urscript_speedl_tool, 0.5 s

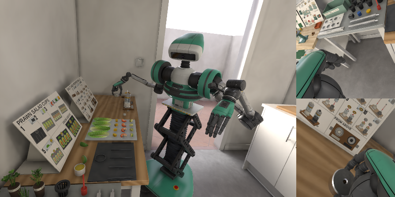R -260 487 1442, 1 99 -10, -98 -1 -18, 32, tips 15 14 124, 15 78 125, 6 43 67, -9 40 59, -21 39 53. L 331 333 624, 0 100 0, 68 0 73, 96, tips 15 12 123, 21 -106 124, 4 -106 125, -13 -107 122, -28 -104 102. Base. Camera 1397, 3 33 94, 100 -10 0

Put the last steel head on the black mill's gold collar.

speedl(in_tool([-0.082, -0.129, -0.150, 0.00, 0.00, 0.00]), a=5) # right
rq_move(209) # right
set_thumb([0.000, 0.000, 0.000]) # right
set_index([0.000, 0.000, 0.000]) # right
set_middle([0.000, 0.001, -0.005]) # right
set_ring([0.000, 0.002, -0.002]) # right
set_little([-0.001, 0.002, -0.002]) # right
speedl(in_tool([0.000, 0.000, 0.000, 0.00, 0.00, 0.00]), a=5) # left
rq_move(0) # left
set_thumb([0.000, 0.000, 0.000]) # left
set_index([0.000, 0.000, 0.000]) # left
set_middle([0.000, 0.000, 0.000]) # left
set_ring([0.000, 0.000, 0.000]) # left
set_little([0.000, 0.000, 0.000]) # left
set_base([0.000, 0.000, 0.000])
